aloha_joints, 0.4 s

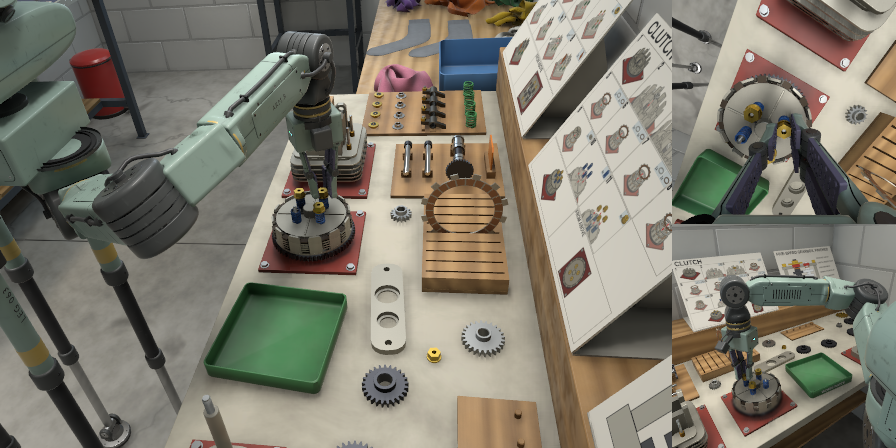R joints 45 112 -73 113 117 -96 133, 620 121 115, 0 0 -100, 87 49 0, 17. Torso joints 595. Base. Camera 832 -716 691, -18 77 -61, 98 16 -9
[0.783, 1.952, -1.273, 1.967, 2.037, -1.681, 2.326, 0.14, 0.595, 0.000, 0.000, 0.000]

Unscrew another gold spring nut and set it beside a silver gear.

[0.775, 1.927, -1.258, 1.968, 2.021, -1.704, 2.206, 0.00, 0.594, 0.000, 0.000, 0.000]
